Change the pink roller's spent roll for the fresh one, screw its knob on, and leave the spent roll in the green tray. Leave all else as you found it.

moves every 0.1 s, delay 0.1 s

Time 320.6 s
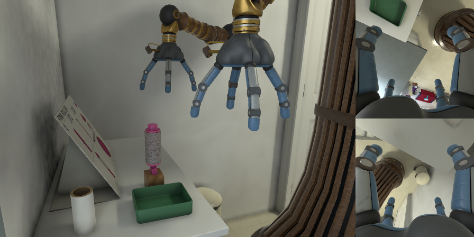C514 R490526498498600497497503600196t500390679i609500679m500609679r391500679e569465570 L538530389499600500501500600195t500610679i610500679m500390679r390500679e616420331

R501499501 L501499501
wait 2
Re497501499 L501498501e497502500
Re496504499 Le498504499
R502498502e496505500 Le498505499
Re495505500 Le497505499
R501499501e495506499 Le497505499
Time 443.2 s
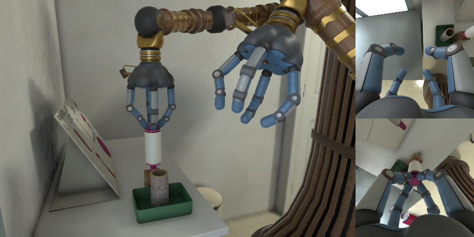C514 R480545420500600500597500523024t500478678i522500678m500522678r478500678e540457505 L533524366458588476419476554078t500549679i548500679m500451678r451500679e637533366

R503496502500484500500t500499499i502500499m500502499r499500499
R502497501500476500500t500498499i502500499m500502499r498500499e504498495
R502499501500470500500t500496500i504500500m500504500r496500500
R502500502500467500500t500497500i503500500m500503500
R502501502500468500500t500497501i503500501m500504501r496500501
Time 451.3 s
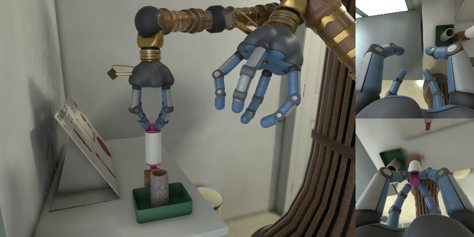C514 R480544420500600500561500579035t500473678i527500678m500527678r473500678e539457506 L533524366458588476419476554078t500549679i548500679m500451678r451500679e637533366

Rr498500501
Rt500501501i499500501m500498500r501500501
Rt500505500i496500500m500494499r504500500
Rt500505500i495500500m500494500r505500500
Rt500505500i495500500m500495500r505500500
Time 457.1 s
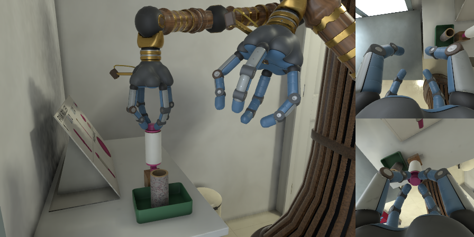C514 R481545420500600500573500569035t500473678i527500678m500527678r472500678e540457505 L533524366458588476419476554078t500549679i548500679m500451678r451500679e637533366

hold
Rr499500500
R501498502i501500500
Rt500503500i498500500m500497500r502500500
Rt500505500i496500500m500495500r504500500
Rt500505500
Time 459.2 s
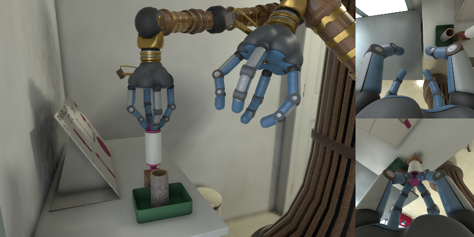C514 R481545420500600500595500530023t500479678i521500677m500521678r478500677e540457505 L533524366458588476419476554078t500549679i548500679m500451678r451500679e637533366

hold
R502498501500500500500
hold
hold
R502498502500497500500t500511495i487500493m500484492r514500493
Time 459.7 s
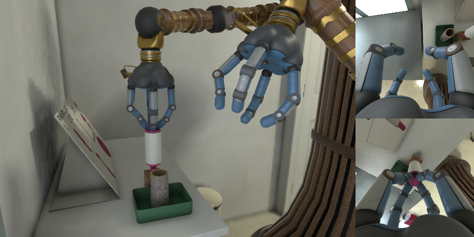C514 R481545420500600501598500519023t500479678i521500677m500521678r478500677e540457505 L533524366458588476419476554078t500549679i548500679m500451678r451500679e637533366

R502498502500494500500t500504499i495500498m500494498r505500498
R501497502499490500500t500499500i501500500m500501500r499500500
R501496502499484500500i501500500r499500500
R502498502500475500500t500498499i502500499m500501499r499500499
R502499502500468500500t500498499i502500499m501502499r498500499
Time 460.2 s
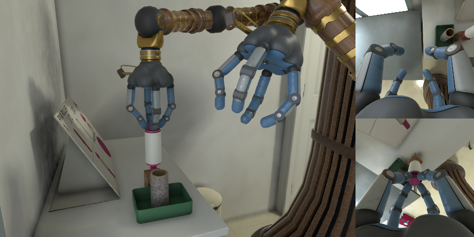C514 R480544420500600500594500535027t500477679i522500678m499523679r476499678e539457506 L533524366458588476419476554078t500549679i548500679m500451678r451500679e637533366

R502500501500465500500t500494500i505500500m501505500r495500500e504500492
R502500502500466501500i505500501m501506500r495500501
R501499502500479501500t500496501i505500502
R501499502i503500501
Rm500501501
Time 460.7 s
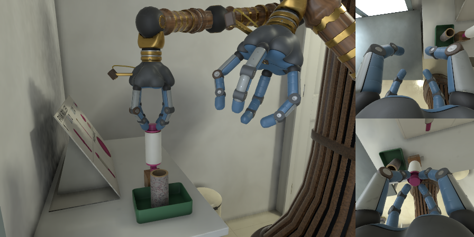C514 R480545420499600500560500580038t500471678i528500678m500529678r472499678e539457506 L533524366458588476419476554078t500549679i548500679m500451678r451500679e637533366

hold
Rt500503500i497500500m500498500r501501501
Rt500505500i495500500m500495500r503501501
Rt500505500m500495500r504500500
Rt500505500i495500500m500495500r505500500
Rt500504500i495500500m500495500r505500500
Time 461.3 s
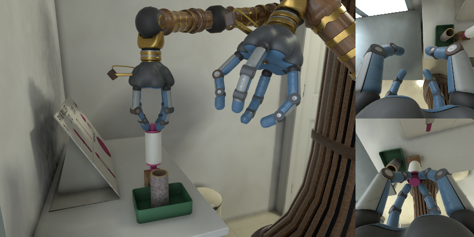C514 R480545420499600500560500580032t500475679i525500679m500526679r473500679e539457506 L533524366458588476419476554078t500549679i548500679m500451678r451500679e637533366

Rt500501499i499500499m500498499r501500499
Rt500506497i492500496m500491496r508500496
Rt500510495i486500492m500484492r515500492
R502498502500501500500t500513493i482500490m500481489r519500490
R502498502500510500500m500482490
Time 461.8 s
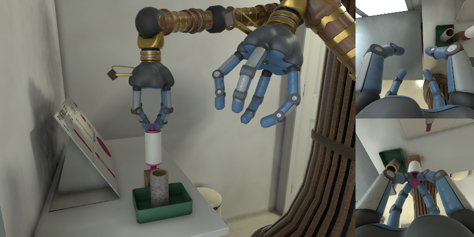C514 R480545420499600500561500580024t500479678i521500678m500522678r478500678e539457506 L533524366458588476419476554078t500549679i548500679m500451678r451500679e637533366

R502498502499519500500r517500491
R502499501499523500500t500512493m500481489r518500490
R501499502500524500500t500513493i482500490m499480489r519500490e505500492
R502499501500524500500
R502498501500523500500
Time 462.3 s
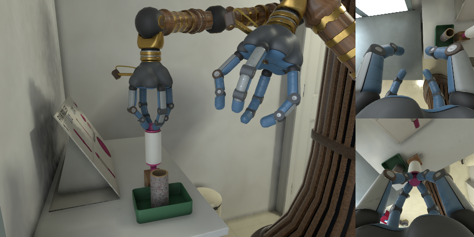C514 R480545420500600500586500551023t500479678i521500677m500522678r478500678e539457506 L533524366458588476419476554078t500549679i548500679m500451678r451500679e637533366

R502499502500523500500
R501499502500522500500
R502498502500514500500
hold
hold
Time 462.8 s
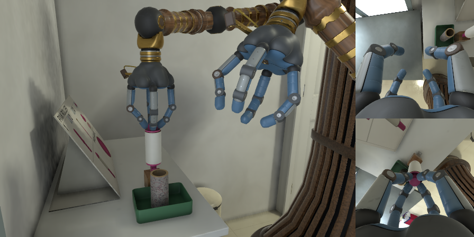C514 R481545420500600500598500519023t500479678i521500677m500522678r478500678e540458505 L533524366458588476419476554078t500549679i548500679m500451678r451500679e637533366

R502498501500511500500e504498491
R502498501500523500500
R501498502500527501500
R501499502500527500500
R502499502500527500500
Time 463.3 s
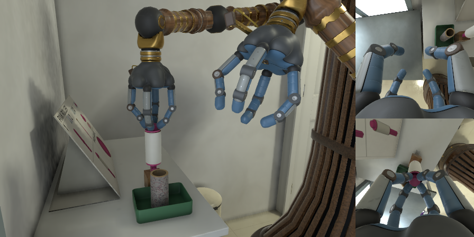C514 R480545420500600501599500486023t500479678i521500677m500522678r478500678e540457505 L533524366458588476419476554078t500549679i548500679m500451678r451500679e637533366

R502499502500527500500
R502499502500527500500e504499494
R502499501500527500500
R501498501500527500500
R502498502500527500500t500511494i485501492m498483491r515498492
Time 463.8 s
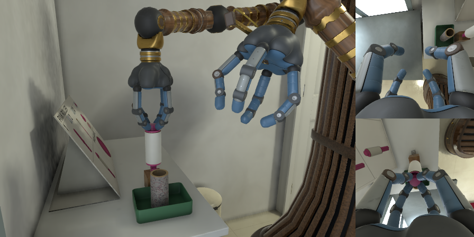C514 R481545420500600501579500438023t500479678i521499677m502522678r479501678e540457505 L533524366458588476419476554078t500549679i548500679m500451678r451500679e637533366

R502498502500527501500t500509496i488502494m497486493r512497494
R501498502500527501500i488503494m495486493r512496494
R501499502500527500500t500511494i485504492m494484491r514495492e505499492
R502499502499527500500t500512493i483505491m493482490r516495491
R501499501499528500500t500513492i481506489m493480488r518494489
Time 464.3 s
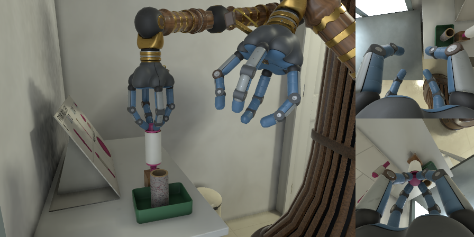C514 R481545420500600501538501408023t500479678i521496678m504522678r479503678e540457504 L533524366458588476419476554078t500549679i548500679m500451678r451500679e637533366

R501499501500527500500i481508489m491480488r517492490
R502498501500520500500i481510490m488480489r516490491
R502498501500513500500i482513490m486480489r516487491
R502499502500499500500t501513493i483515490m484481489r517485490
hold
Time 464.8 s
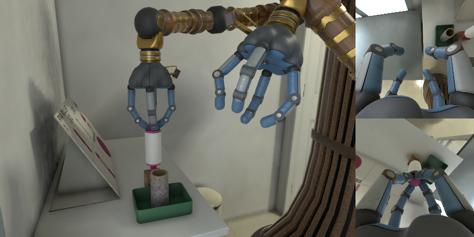C514 R481545420500600501505501400021t500480677i520493677m508521677r480506677e540458504 L533524366458588476419476554078t500549679i548500679m500451678r451500679e637533366

Rt501513493i484517491m483481489r518483490
hold
Rt501513493m482481488
Rt501512494i484511491m488481489r518489490
R501499501500504500500t500505497i493504497m493492496r508496496
R501498501500506500500t500500499i501500500m500501500r500499500
R502498501500505500500t500499500r499499500
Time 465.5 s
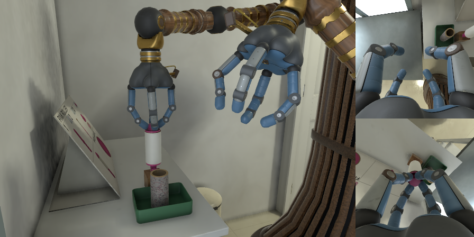C514 R481545420500600501509501400022t500480678i520494677m507521677r479506677e540458504 L533524366458588476419476554078t500549679i548500679m500451678r451500679e637533366

R502497502t500499500i502502500m499502500r498499500
R502494502499500500500t500498500i502502500m499502500r497499500
R502489502499497500500t500496500i503501500m499503500r496499500
R502479504500497501500t500490501i510503501m496510501r490497501
R502468508499499502500t500490501i511504501m495510501r491496501
